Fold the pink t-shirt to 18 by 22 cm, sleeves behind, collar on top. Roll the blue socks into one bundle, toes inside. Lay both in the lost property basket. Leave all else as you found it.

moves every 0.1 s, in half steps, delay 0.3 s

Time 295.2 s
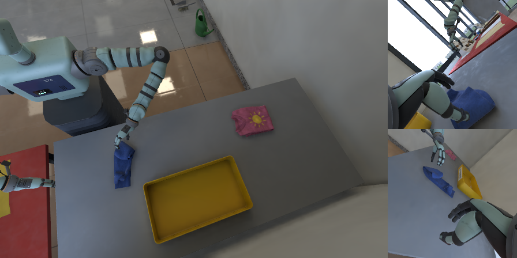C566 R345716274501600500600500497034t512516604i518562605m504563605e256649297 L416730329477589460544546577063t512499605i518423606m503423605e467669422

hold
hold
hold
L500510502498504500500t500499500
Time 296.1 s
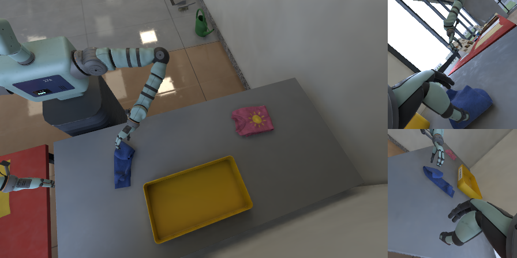C566 R345716274500600500600500497034t512516604i518562605m504563605e256649297 L416733328475588459546548575063t513498605i518423606m503423605e466674422

L498516498496504503500t500497500
L498514498t500499500i500500499m500502500
L496512499t500499500i500500499m500501500
L496510499t500494500i500504500m500503500
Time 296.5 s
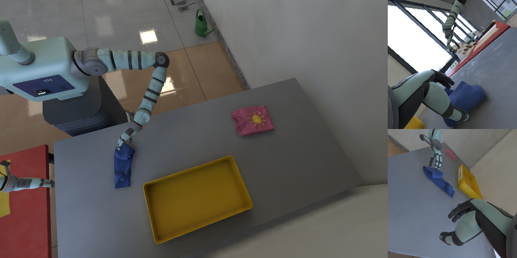C566 R345716274500600500600500497034t512516604i518562605m504563605e256649297 L417738328471585457548552571064t513499605i518423606m503422605e466678422

L495506497498500500500t500497500m500504500
L495506497496500503500t500497500i500506501m500505500
L495504497t500497500i500505500m500505500
L495506495496500503500t500497500m500505500
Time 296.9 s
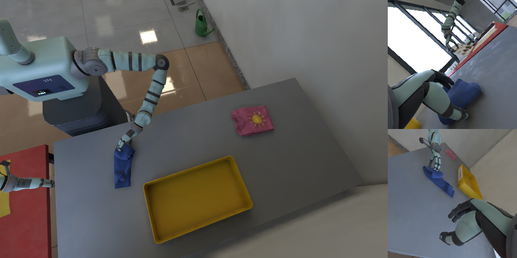C566 R345716274500600500600500497034t512516604i518562605m504563605e256649297 L416741327470585457548553570056t513494605i518425605m504425605e465682421

L495506493t500497500i500503500m500505500
L495504495t500497500i500505500m500505500
L493504497496498503500t500497500i500505500m500505500
L493504497t500497500i500505500m500505500
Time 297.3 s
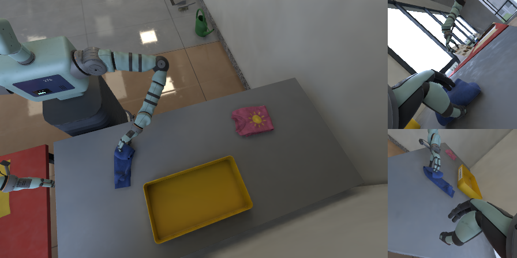C566 R345716274500600500600500497034t512516604i518562605m504563605e256650297 L416742326468583455548555569044t513487605i518431605m504431606e465685420

L495502497496500503500t500497500i500506500m500506500
L495500497i500506500m500506500
L495500497496500501500t499498501i500506500m500506500
L497500496t500498501i500506500m500506500
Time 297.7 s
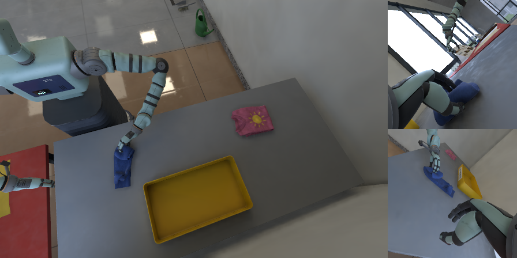C566 R345716274500600500600500497034t512516604i518562605m504563605e256650297 L415743325468582453547557568032t513482604i518436606m504437606e464687421

L498500498498500500500t500497501i500506500m500506500
L496500499t500496500i500506500m500506500
L496500499502500500500t499495500i500505500
L496498499504500497500t500497499i500503499m500502499
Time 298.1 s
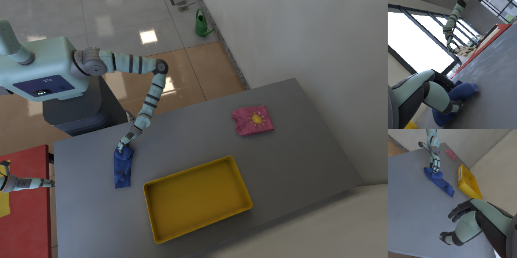C566 R345716274500600500600500497034t512516604i518562605m504563605e256649297 L414743324467581452546558567022t513478605i518443606m504443606e463689420

L498494498505500495500t500490497i500507498m500505498
L498494498507500495500t501484495i499511496m500507497
L496494501507500495500t501484494i499511496m500507497
L498496500505500495500m500506498
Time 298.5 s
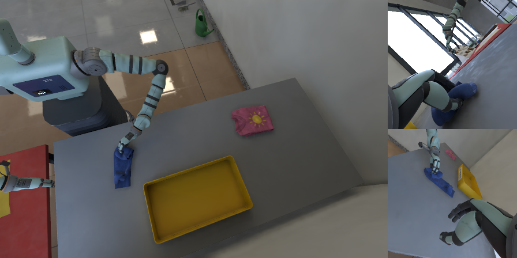C566 R345716274500600500600500497034t512516604i518562605m504563605e256649297 L414744323468582453547557568014t513475605i518448605m504447606e464687419

L498496502504500497500t502487496
hold
hold
Lt502487495
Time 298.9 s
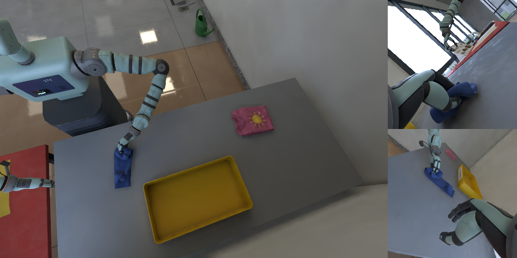C566 R345716274500600500600500497034t512516604i518562605m504563605e256649297 L414743323471586457549552570007t512470603i517450605m503449605e465684416

Li500510497m500506498
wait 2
Lt502486495
hold
Li500511496
hold
L498496500502500500500
L493488497511496494500
L491480493522492486500
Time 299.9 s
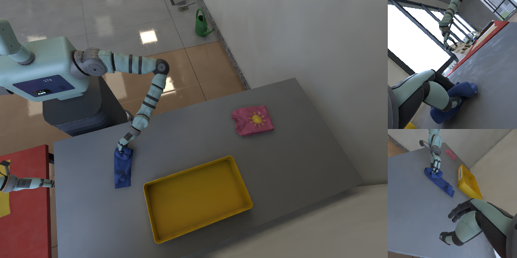C566 R345716274500600500600500497034t512516604i518562605m504563605e256649297 L414743323471586458549551570007t513470604i518451605m503450605e465684416

L493476491528492484500
L494476489528492484500
L494478489528490484500
L495478491528490482500
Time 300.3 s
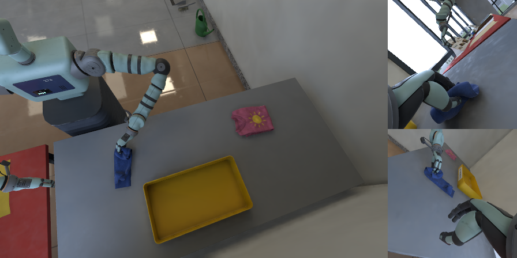C566 R345716274500600500600500497034t512516604i518562605m504563605e256649297 L413741322479593469549537579007t513470604i518451605m503450605e468671406

L494480489528492482500
L494482487528492484500
L494482485528488488500
L495482483529484489500
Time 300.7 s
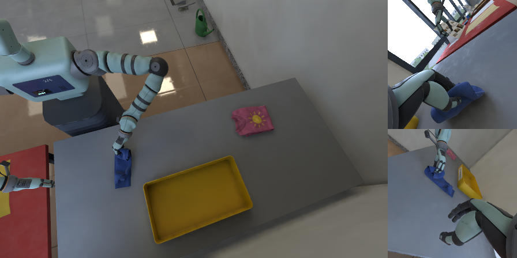C566 R345716274500600500600500497034t512516604i518562605m504563605e256649297 L412737320493599488546514588007t513471604i518451605m503451605e467656392

L495484481529482489500
Re504504497 L495484481527482490500e470464436
L495484479527482490500
L496486476527482490500
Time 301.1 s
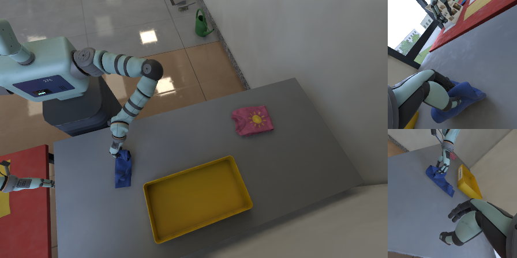C566 R345716274500600500600500497034t512516604i518562605m504563605e256649297 L412734316502600509536491593007t513471604i518451605m503451605e462648379

L496490476527482490500
L499494478527482492500
L501496478527482494500
L502498475528480496500
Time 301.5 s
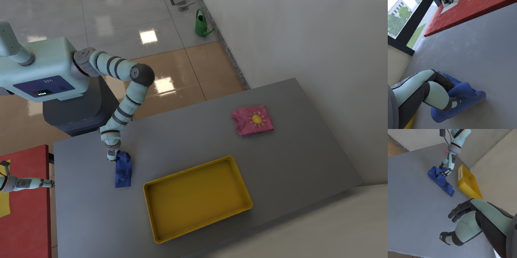C566 R345716274500600500600500497034t512516604i518562605m504563605e256649297 L412732312506596527524472593007t513471604i519452605m503451605e457642370

L504500475528478496500
L504500475524480496500
L502500486514488500500
L500498498
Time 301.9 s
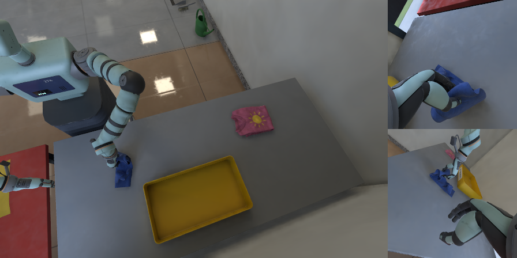C566 R344716274500600500600500497034t512516604i518562605m504563605e256649297 L412732307504586550507449586007t513471604i519452605m503451605e447640356

hold
hold
L500498502500500498500
hold
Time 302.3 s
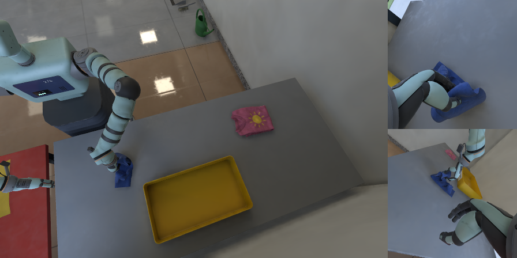C566 R344716274501600500600499497034t512516604i518562605m504563605e256649297 L413732305501583556502444583007t512471604i519452605m503451605e445641353

hold
hold
hold
L502504490510490502500
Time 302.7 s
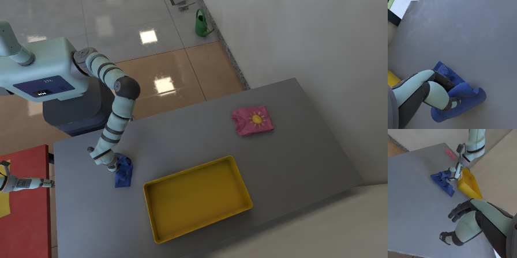C566 R344716274501600500600499497034t512516604i518562605m504563605e256649297 L413732305502583556502444583007t512471604i519452605m503451605e445641353

L506512475521478503500
L508516470525472502500
L506514475525472502500
L505510481523472503500
L506506485519476503500t502486495i499509497
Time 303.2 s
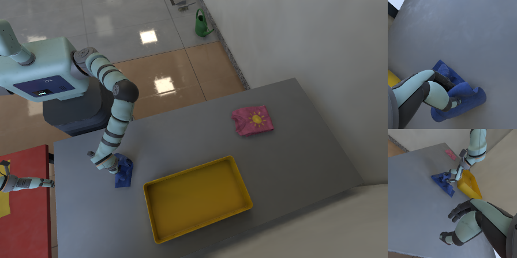C566 R344716274500600500600500497034t512516604i518562605m504563605e256649297 L413734301494577564494436576007t512471604i519452605m503451605e441646347

L505500491504486499500t502487496i499508497
L501496496491496495500t502488496i499507497m501504498
L502494498483502495500t502491497i499504498m500502499
L502496498481504495500t501498500i499499500m500499500
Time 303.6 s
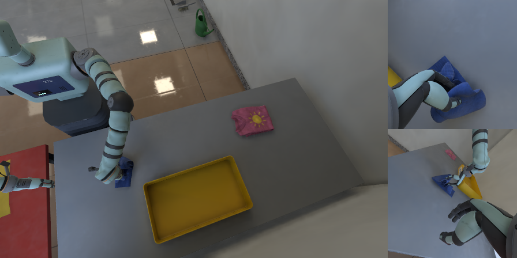C566 R344716274501600500600499497034t512516604i518562605m504563605e256649297 L414736297479566573483424563007t512471604i519452605m503451605e437652343

L500496498483502495500t501505500i499493500m500494500
L500496498483502495500t501503500i500496500m500497500
L500496500481502495500t501509500i500490500m500492500
L500496500481502497500t501505500i500496500m500497500
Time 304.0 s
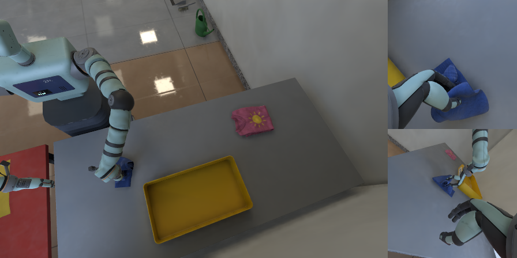C566 R344716274501600500600499497034t512516604i518562605m504563605e256649297 L415736296483574564480433572010t512472604i518450605m503449605e439648345

L500494500479502495500t500508500i500493500m500493500
L500496500477500493500t500502500i500499500m500498500
L500498500475500494500t500506500i500494500m500493500
L502498498475500494500t500502500i500498500m500498500
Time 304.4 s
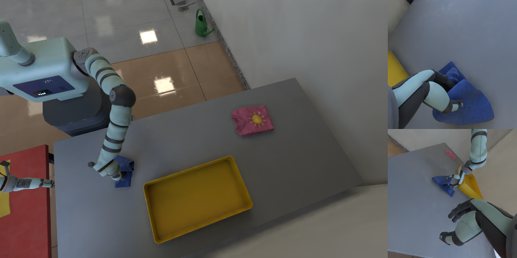C566 R344716274501600500600499497034t512516604i518562605m504563605e256649297 L415736294486583554479445581024t513479604i518442605m503443605e441645348

L500498500475500494500t500507500i500492500m500493500
L500498502475500494500t500502500i500498500m500498500
L498498502475500494500t500507500i500493500m500493500e510500511
L499496504475500494500t500502500i500498500m500498500e521516515
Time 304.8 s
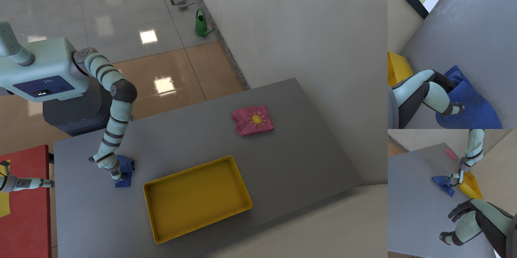C566 R344716274501600500600499497034t512516604i518562605m504563605e256649297 L415736293491593537477462590033t513484604i518438605m503437605e442641351

L499480504477500493500t500507500i500494500m500494500
L499462506479500495500t500502500i500499500m500499500
L499452506479500495500t500505500i500495500m500495500
L499456508479502495500t500502500i500498500m500498500
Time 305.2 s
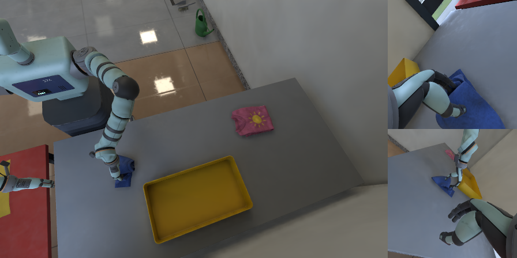C566 R344715274501600500600499497034t512516604i518562605m504563605e256649297 L415736293495598521476478595044t513489604i518432605m503432605e445641354

L498472512479510497500t500504500i500496500m500496500
L498490516478520499500t500502500i500498500m500498500
L497498523476524500500t500504500i500496500m500496500
L498500529476526500500t500502500i500498500m500498500
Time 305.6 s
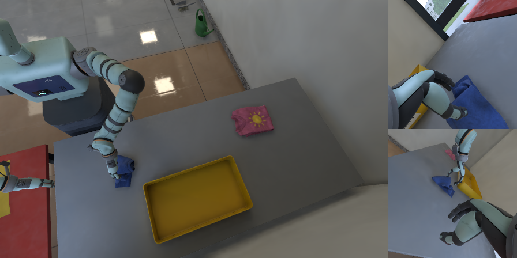C566 R344716274501600500600499497034t512516604i518562605m504563605e256649297 L415728293499600505476495597051t513493604i518428605m503428605e449639360

L497498535476526500500t500504500i500496500m500496500
L494498541476526500500i500498500m500498500
L495500547476526502500t500504500i500497500m500497500
L493500550476524502500
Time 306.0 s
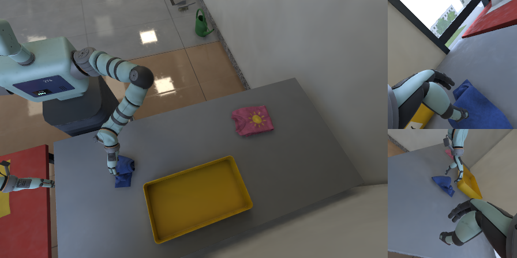C566 R345716274501600500600499497034t512516604i518562605m504563605e256649297 L415727297499599487493513599058t513496604i518425605m503425605e457644369

L494500554476524500500t500503500i500497500m500497500
L494500554478524499500
L495500535488516500500
L498498512496506501500e501498506
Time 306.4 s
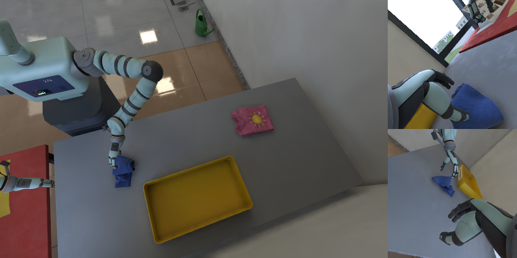C566 R345716274501600500600499497034t512516604i518562605m504563605e256649297 L414727306495595470511530595065t512499604i518422605m503422605e464651384

hold
hold
L500512498494496501500t500502500i500498500m500498500
L501528496488494502500t500503500i500497500m500497500
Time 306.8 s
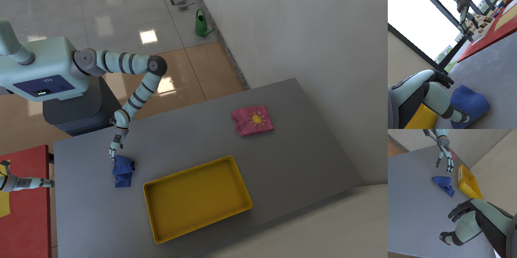C566 R345716274500600500600500497034t512516604i518562605m504563605e256649297 L413727313491592461522540589068t512501604i518420605m503420605e466654393

L501532494486492502500
L501528494486492502500t500502500i500498500m500497500
L499526494488492502500t500502500
L499522494488492502500t501500500m501500500
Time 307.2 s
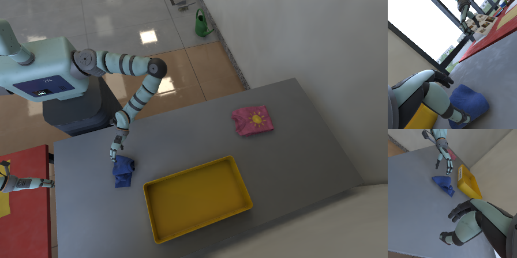C566 R345716274500600500600500497034t512516604i518562605m504563605e256649297 L413732312491589456519545587073t512504604i518418605m503418605e467661391

L499518496t500499500
L497516496496500501500t500498500i500502500m500502500
L497514496t500496501i499504501m500501500
L497510494498500500500t500498500i500502500m500502500
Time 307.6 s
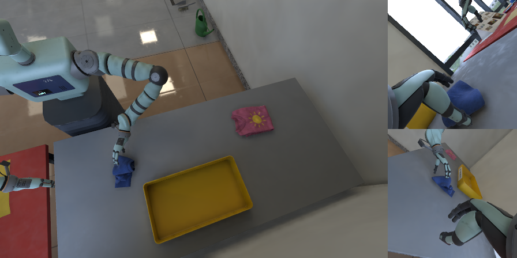C566 R345716274500600500600500497034t512516604i518562605m504563605e256649297 L413738310492585448513553584076t513505604i518416605m503416605e467669389

L499506494t500499500m500500499
L499506494498500500500t500495500i500503500m500501500
L499508492t500490501i500507501m500504500
L499510492496498501500t500490501i500507501
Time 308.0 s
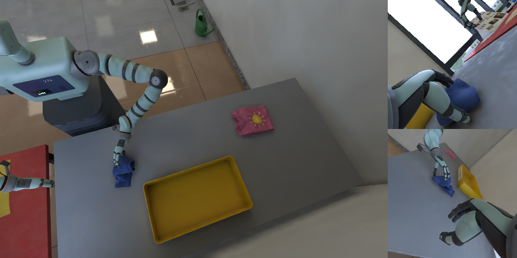C566 R345716274500600500600499497034t512516604i518562605m504563605e256649297 L413740309492584446513554583070t513502605i518419606m504418605e466671388

L499508492t501487500i500510500m500506500
L499506492496500501500t501489499i500509500m500506500
L497504492t501491498i500508499m500506499
L497500494496500501500t500488497i500511498m500511499
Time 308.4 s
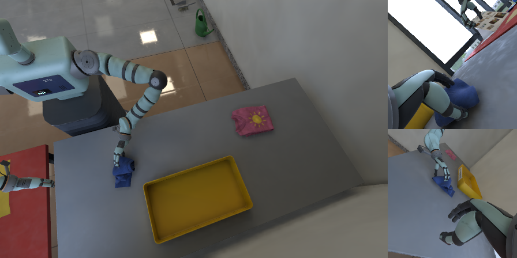C566 R344716274500600500600500497034t512516604i518562605m504563605e256649297 L413741308492584446513555583057t513493606i518424606m504421605e466672387

L497500496496500501500t500488497i500512498m500512499
L498500498t500489497i500511498m500511499
L498500498498500500500t500492498i500508498m500509499e496502490
L499500496t500493499i500507499m500507500
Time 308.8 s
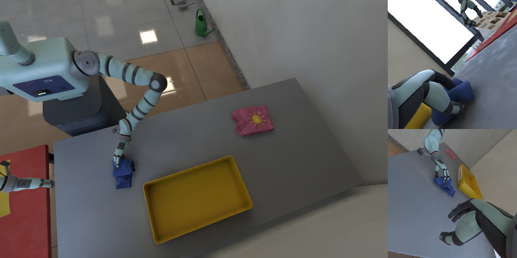C566 R345716274500600500600500497034t512516604i518562605m504563605e256649297 L413743306491582444512557581031t514478603i518438605m504431605e465675386

L497500496498500500500m500506500
L498500498t500495499i499505500m500505500
L500498498502500498500t500495498i499505499m500505499
L498496498506500499500t500494498i500506498m500505499
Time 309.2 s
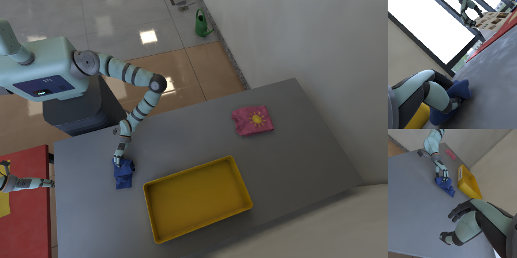C566 R345716274500600500600500497034t512516604i518562605m504563605e256649297 L413743304491581443512558581011t514469601i518447603m504442604e465676385

L498496498508500499500
L500494498508500499500t500494499i500506499
L498496498508500499500m500503500
L498496498506500499500t501493498i499507499
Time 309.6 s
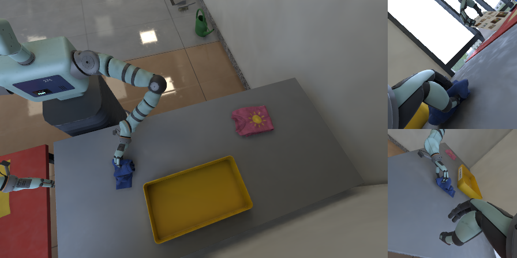C566 R345716274500600500600500497034t512516604i518562605m504563605e256649297 L412744304491583445512556582006t514467601i517449604m504447604e465674384

L498496500504500499500t501492498m500504500
Lt501491497i500508497m500504499
Li500508497
Lt501490497i500509497m500504499
